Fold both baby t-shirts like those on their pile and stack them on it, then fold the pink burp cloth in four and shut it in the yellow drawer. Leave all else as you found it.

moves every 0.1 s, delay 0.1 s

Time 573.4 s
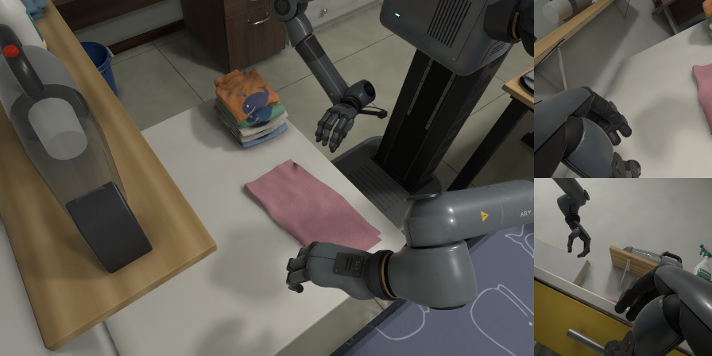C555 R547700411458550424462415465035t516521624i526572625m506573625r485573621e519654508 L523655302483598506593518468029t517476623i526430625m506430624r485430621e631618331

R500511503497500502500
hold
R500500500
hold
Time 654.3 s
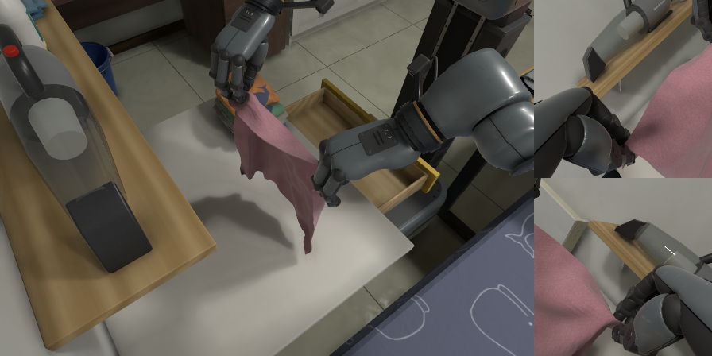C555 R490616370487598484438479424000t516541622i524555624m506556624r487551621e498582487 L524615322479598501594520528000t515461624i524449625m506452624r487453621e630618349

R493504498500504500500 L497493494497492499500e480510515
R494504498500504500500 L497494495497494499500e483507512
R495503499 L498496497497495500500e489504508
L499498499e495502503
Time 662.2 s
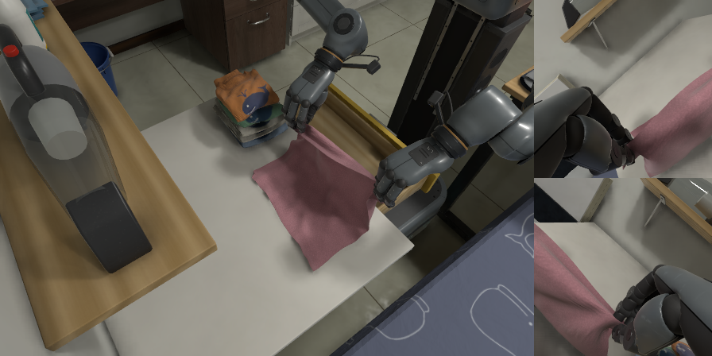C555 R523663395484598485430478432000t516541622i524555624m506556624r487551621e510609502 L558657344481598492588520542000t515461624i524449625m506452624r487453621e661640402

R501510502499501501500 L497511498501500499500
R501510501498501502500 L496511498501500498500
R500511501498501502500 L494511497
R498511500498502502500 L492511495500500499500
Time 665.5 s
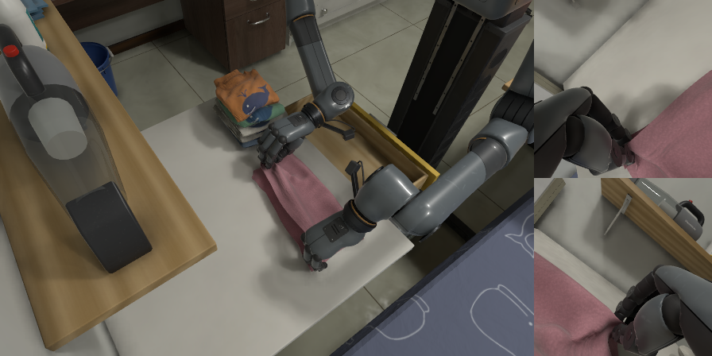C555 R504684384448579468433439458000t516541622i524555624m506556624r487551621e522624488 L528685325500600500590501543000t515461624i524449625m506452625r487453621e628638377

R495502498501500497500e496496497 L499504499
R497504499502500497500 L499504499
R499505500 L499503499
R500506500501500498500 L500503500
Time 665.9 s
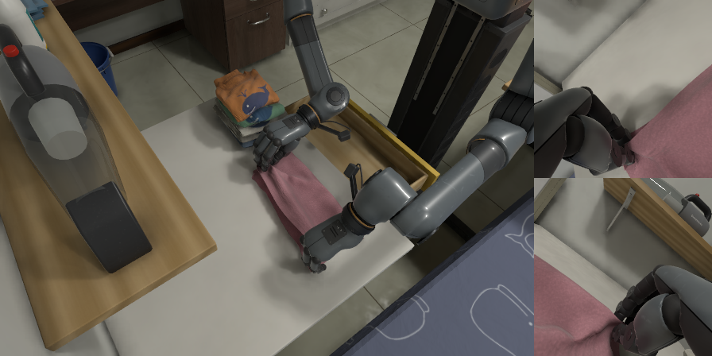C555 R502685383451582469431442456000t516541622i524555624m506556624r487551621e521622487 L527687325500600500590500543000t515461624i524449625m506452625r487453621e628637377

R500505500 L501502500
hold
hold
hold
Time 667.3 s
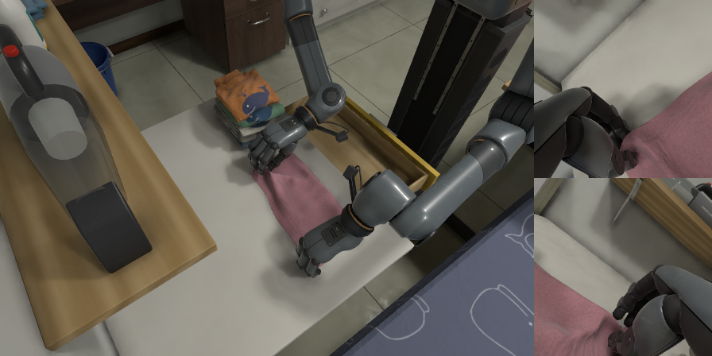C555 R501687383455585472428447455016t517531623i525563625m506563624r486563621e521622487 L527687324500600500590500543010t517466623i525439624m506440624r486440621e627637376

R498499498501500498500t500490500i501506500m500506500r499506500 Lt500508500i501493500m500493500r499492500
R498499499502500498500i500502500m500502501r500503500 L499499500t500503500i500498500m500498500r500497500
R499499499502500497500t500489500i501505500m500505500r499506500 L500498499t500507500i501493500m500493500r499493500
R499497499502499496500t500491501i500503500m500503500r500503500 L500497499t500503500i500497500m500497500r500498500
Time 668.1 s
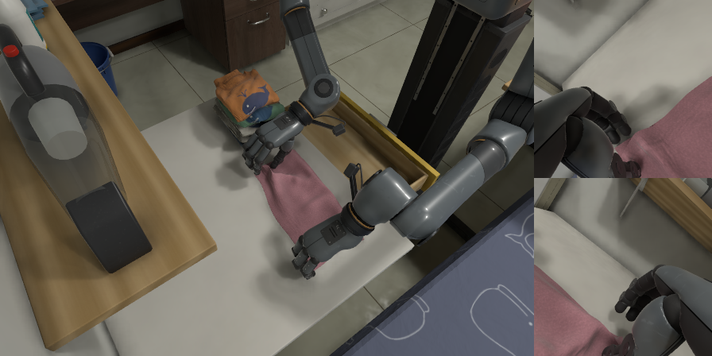C555 R500684382465591477425458449044t517514624i526574625m506574625r485574621e518619489 L527684324499600500591500542034t517478623i526428624m506428624r485428621e627637376

R501483498505491494500t500502500i500504500m500504500r500504500 L500485501500506500500t500506500i501494500m500494500r500495500
R502486498504490494500t500501500i500503500m500503500r500503500 L500487502500508500500t500502500i500498500m500498500r500498500
R504487498504489495500t500499500i500503500m500503500r500503500 L499488502500509500500t500505500i500495500m500495500r500495500
R506488498504488496500 L499489503500510500500t500502500i500498500m500498500r500498500
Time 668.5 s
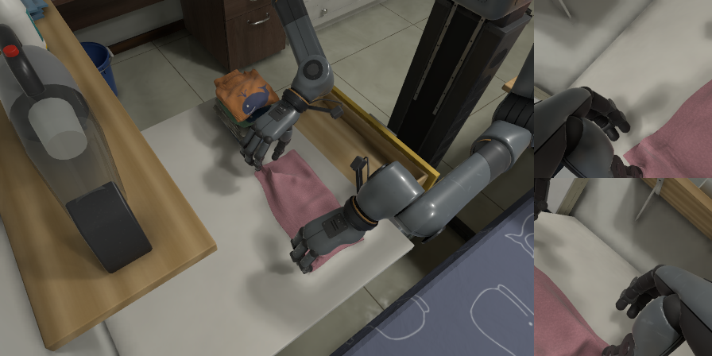C555 R501677381475595479428468439047t517515624i526578625m506578625r485578621e511612491 L527679325500600500594500535043t517483623i526423624m506423625r485423621e628636373

R508489499504486496500t500497500i500503500m500503500r500502500 L500490504501512500500t500504500i500496500m500496500r500496500
R510490499504484497500m500502500r500502500 L500491504501513500500t500502500i500498500m500498500r500498500
R511490499504483497500t500497500i500503500m500502500r500503500 L500491505500514500500t500504500i500497500m500497500r500497500
R512491499504483497500m500502500e489478501 L500491506500515500500t500502500
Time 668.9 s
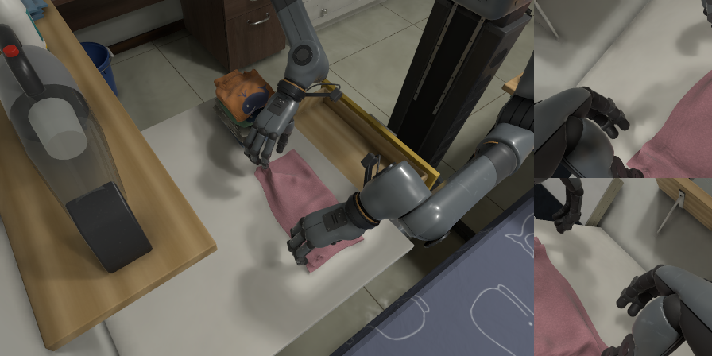C555 R505672381486597482442477422053t517512624i527581625m506581625r484581621e507605494 L526674326500600501599500516051t516487623i527419624m506419625r484419621e627634370

R512492499504483498500t500498500i500502500m500502500r500502500e489477499 L500492506500515500500t500503500i500497500m500497500r500497500
R513493499503482498500t500498500i500502500m500502500r500502500e490478498 L500493505500516500500
R514494499503481499500t500498500m500502500r500502500 L500494506500516500500t500502500i500498500m500498500r500498500
R513494499503482499500 L500494505500515500500
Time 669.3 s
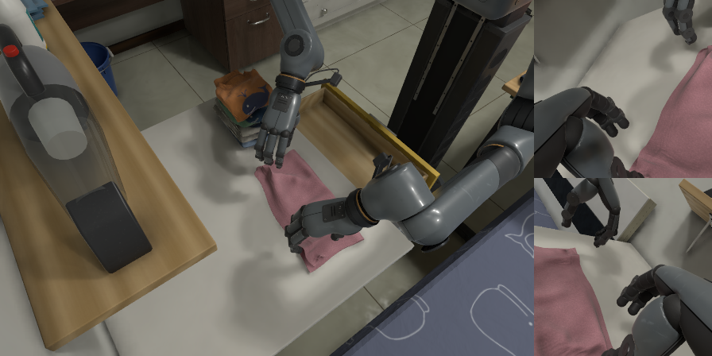C555 R510669380494599485464483408058t517510624i527584625m506584625r484584621e503596493 L526670329500600500600500493057t516490623i527416624m506416625r484416621e626632366

R508496500502489499500 L500497503501510500500
L500498501
L500500501500500500500
R500500500
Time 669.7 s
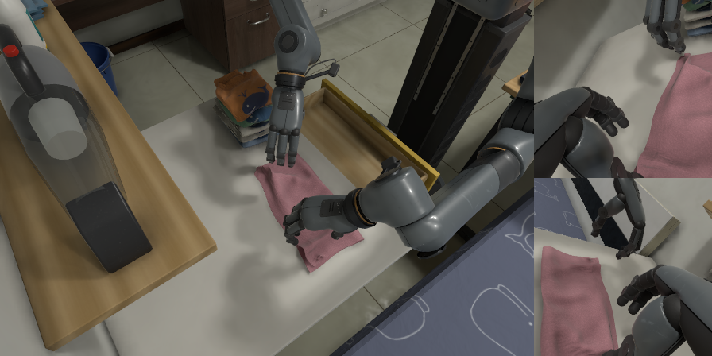C555 R514667380497599487480486403060t517509624i527585625m506585625r484585621e500590492 L526669330500600501598500478059t516491623i527416624m506415624r484415621e625631364

R500500500500500500500t500499500i500501500 L500500501500500500500t501501500i500499500m500499500r500499500
R502500501500496500500 L501500500500504500500
R503500502501492500500t500499500i500501500m500501500r500501500 L500500500500508500500t500502500m500499500r500499500
R504500502502489500500 L500500500500512500500
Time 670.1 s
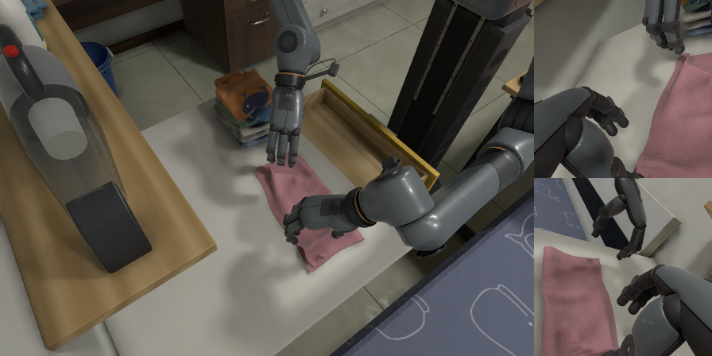C555 R514667380497599487482486403061t517508624i527585625m506585625r484585621e500590492 L526669330500600500597500476060t517491624i527415624m506415624r484415621e625631364

R505501502502487500500t500498500i500502500m500502500r500502500 L499500500500514500500t500502500i500498500m500499500r500498500
R505501502502485500500 L499501501500515500500
R506501502502484500500t500498500i500502500m500502500r500502500 L499501502500516500500t500502500i500498500m500498500r500498500
R507502502502483500500 L499501503500517500500
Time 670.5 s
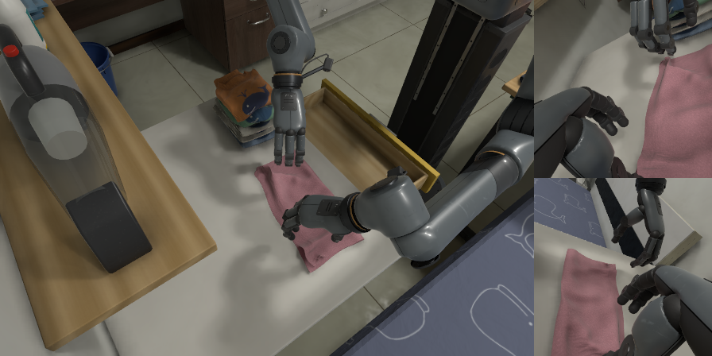C555 R516668381499599489501489401064t517507624i527587625m506587625r484587621e498583489 L526669331500600500590500457063t517493624i527413624m506414624r484413621e621628361

R508503502502483500500t500498500i500502500m500502500r500502500 L497501503500518500500t500502500i500498500m500498500r500498500
R508503501503483500500i500501500 L497502504500517500500
R508504500503484500500t500498500i500502500m500502500r500502500 L496503505500516500500t500502500i500498500m500498500r500498500
R507504499502486501500 L496504505501515500500
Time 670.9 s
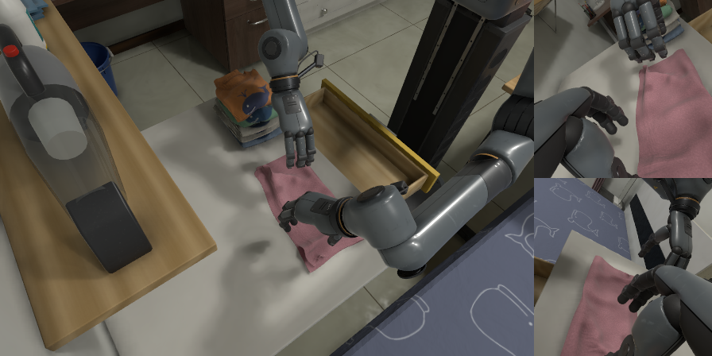C555 R519669382501600492523492403067t517505624i527588625m506588625r484588621e498571480 L525669332500600500578500438066t517495624i527412624m506412624r484411621e616624358

R507505498502487501500t500498500i500502500m500502500r500502500 L496503506500514500500t500502500i500498500m500498500r500498500
R507506497502490501500 L495503507500511500500
R506506495502493501500t500498500i500502500m500502500r500502500 L495504508500509500500t500502500i500498500m500498500r500498500
R506507494502495500500 L494506509500506500500
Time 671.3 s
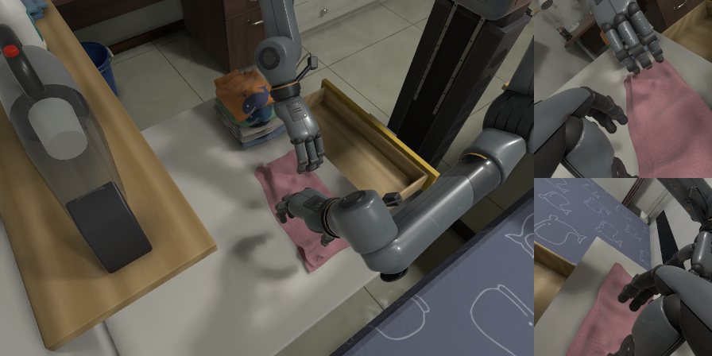C555 R523671381501600496545495411071t516503624i528590625m506591625r483591621e501563467 L523671334500600500562500421071t517497624i528410624m506410624r483409621e609620356

R507507492502497500500t500498500i500502500m500502500r500502500 L493506510500504500500t500502500i500498500m500498500r500498500
R508508490501498501500 L493508512500504500500
R508509489501498501500t500498500m500502500r500502500 L492509514500504501500t500502500m500498500
R509511488i500501500r500501500 L492510515i500499500
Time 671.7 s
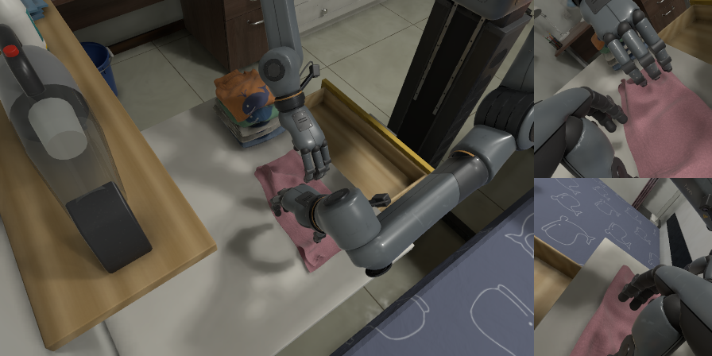C555 R526674378501600498550498413075t516501624i528592625m506593625r483593621e504563459 L520674339500600500555500416075t517499624i528408624m506408624r483407621e606619357

R509511487501499501500r500501500 L491510516500502500500i500499500r500499500
R509510487t501499500i500501500 L491511516t500501500m500499500
R508509487500499500500i500501500m500501500r500501500 L492510515500501500500i500499500m500499500r500498500
R508510489500499500500 L493510514500501500500
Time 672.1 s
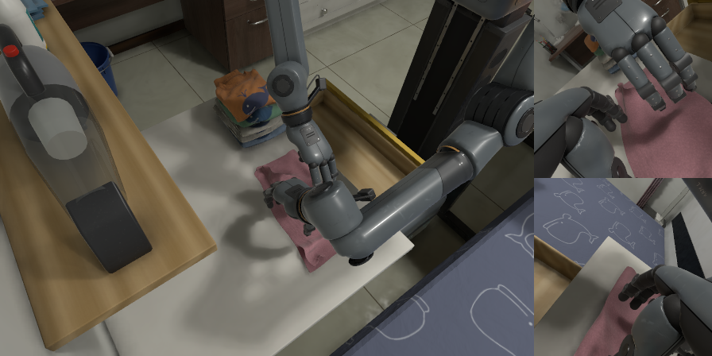C555 R529679372500600500551500414078t516500624i528593625m506594625r483594621e508566452 L516679345500600500552501415077t516500624i528407624m506406624r483406621e603619360

R507509490t500499500i500501500m500501500r500501500 L493509513i500499500m500499500
R506508491 L494507511
R505506493 L495506510
R503503496 Le497502506
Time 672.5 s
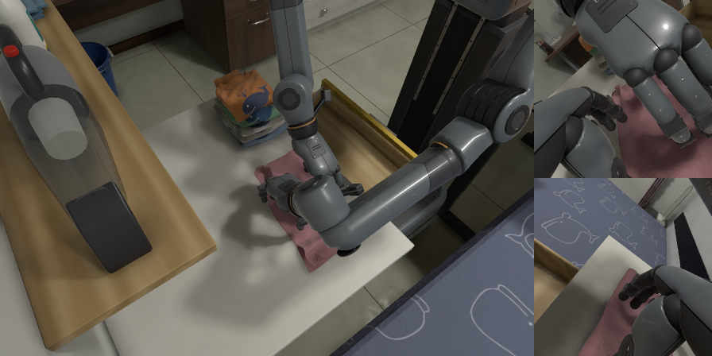C555 R532683368500600500552500415080t517499624i528594625m506595625r483595621e511570447 L513683351500600500551500414079t516501624i528406625m506405624r483405621e600620363

L499501502
hold
hold
hold
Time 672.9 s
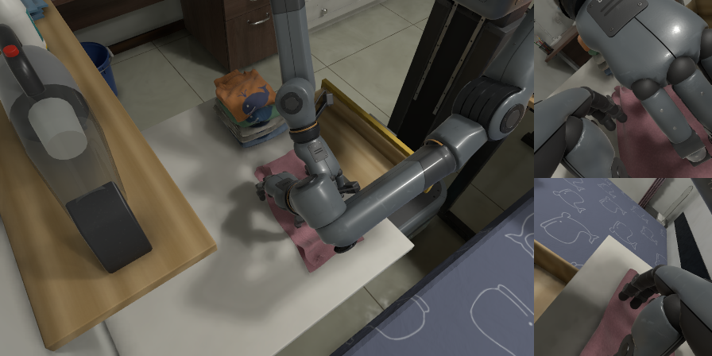C555 R533683367500600500552500415080t517498624i528595625m506595625r483595621e512571446 L513684353500600501551501414079t516501624i528406625m506405624r483405621e599620364

R501500500
L501500499
hold
L500499499
hold
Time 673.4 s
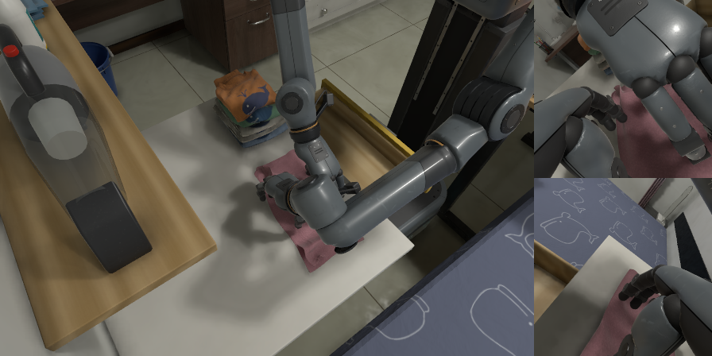C555 R533683367500600500552500415080t517498624i528595625m506595625r483595621e512571446 L513684352500600500551501414079t516501624i528406625m506405624r483405621e599620364

hold
hold
R499503500 L500503500
R499507500 L501506501
R499510499 L501509501
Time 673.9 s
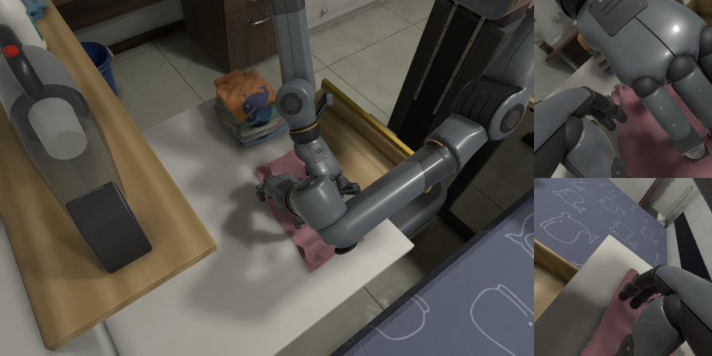C555 R533684367500600500552500415080t517498624i528595625m506595625r483595621e512571446 L513684352500600500551501414079t516501624i528406625m506405624r483405621e599620364

R499511499 L501510501
R499511499 L500509501
R499509500 L500507500
L501504500
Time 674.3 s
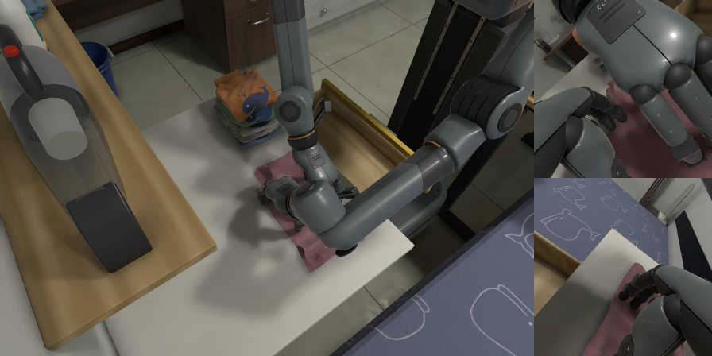C555 R533689366500600500552500415080t517498624i528594625m506594624r483595621e513575445 L513688353500600501551501414079t516501624i528406625m506405624r483405621e598620365

hold
R500503500 Lt501501500
L500502500
Rm500501501
L500503500
R500505500 L500504500
R500506500 L500505500m500499501
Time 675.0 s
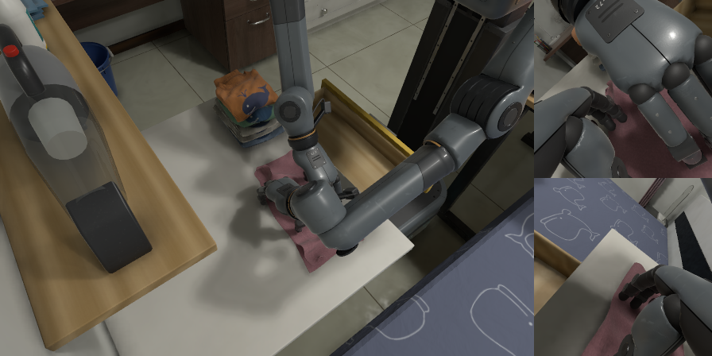C555 R533689366500600499552499415080t517498624i528595625m506594624r483595621e513576446 L513688353499600500551501414080t517502624i528406625m506405624r483405621e598620365

Rm500502501
hold
Rt500502500
Rm500503501
Rt500504500i500498500m500499500r500498500 Lt500498500i500502500m500500501r500503500
Rt500508501i500497500m500498500r501494500 Lt500492501i500505501m500502500r501507500
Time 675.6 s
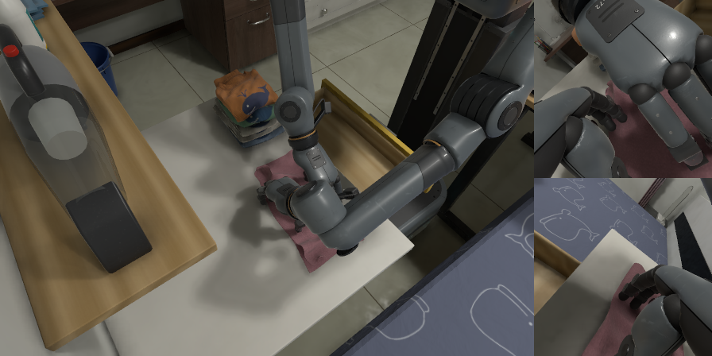C555 R533689366500600499552499415080t517498623i528595625m506594625r483595621e513577446 L513688353499600501551501414080t517502623i528406625m506406624r483405621e598619365

Rt500516501i500493501m500495500 Lt500486501i499508501m500504500
Rt501521501i499491501m500493500r500495500 Lt500486501i499507501m500505500r500505500
Rt501525500i499488500m500491500 Lt501482500i499508500m500506500
Rt501521499i499489500m500493500r500497500 Lt502482499i499509499m500507500r500503500
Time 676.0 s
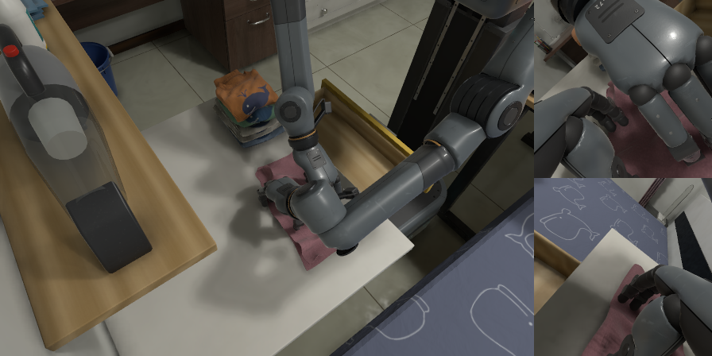C555 R533689366499600499552500415068t516505624i527589626m506590624r484589621e514576445 L513688353499600500551501414067t516494624i527413626m506408624r484412621e598619365

Rt502519498i499490499m500493500r500494500 L501505499t502480498i499511499m500508500r500504500
Rt502513497i499490498m500491499r501490500 Lt501486498i499510499m500510500r501509500
R499506501t501506498i499493498r501491500 Lt501493498
Rt500496500i500499500m500499500r500497500 Lt500504500i500499500m500503500r500503500
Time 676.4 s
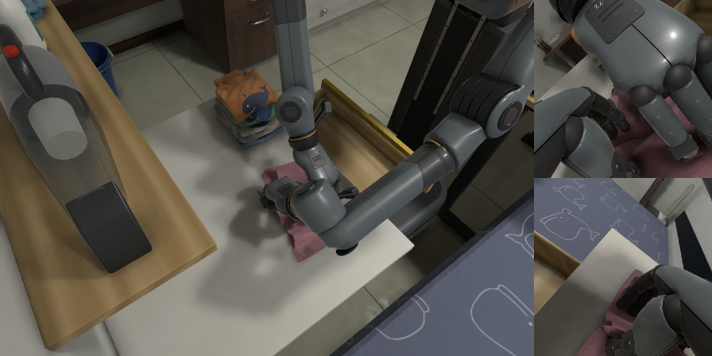C555 R533689366500600500552500415037t517526623i526578625m506580624r484582621e514576445 L513688353499600500551501414037t517475623i526424625m506417624r484418621e598620365

Rt499486502i501506501m500505501r500504500 Lt499514501i501492500m500497500r500496500
Rt499482502i501508501m500507501r499507500 Lt499517502i501490501m500495501r499494500
Rt499482501i501509500m500507501 L500504499t499515501i501491500
Rt500484500i501506500m500505501 Lt500513500i501494500m500496501
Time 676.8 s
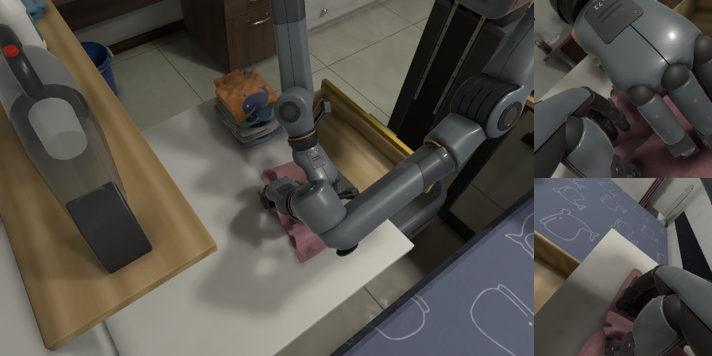C555 R533689366500600499552499415044t517520623i527580625m506581624r484582621e514576445 L513688353499600501551501414047t517482623i527420625m506418624r484418621e598620365

Rt500487500i500504500m500504501 Lt500510500i500496500
Rt500490500 Li500499500
Rt500500501i500501500m500501500r500497500 Lt501500500m500499500r500503500
Rt501511500i500496500m500499500r501494500 Lt501489500i500504500m500502500r500505500
